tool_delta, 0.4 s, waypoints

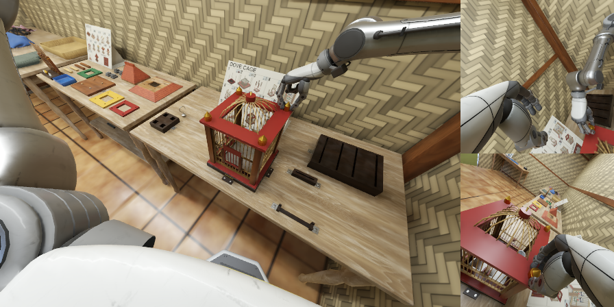R 203 307 477, 1 100 -1, -80 1 60, 16, tips 16 35 134, 26 65 135, 7 68 135, -11 44 65. L 37 3 519, 32 94 13, -87 34 -35, 42, tips 14 -22 134, 25 -80 135, 7 -80 135, -11 -80 131. Base. Camera 584, 0 77 64, 100 0 0

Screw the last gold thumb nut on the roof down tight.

R501499500499500563486t503530488i497484494m499484493r500501496 L499501500500500501501t500500500m500499500r500499500 B500500500
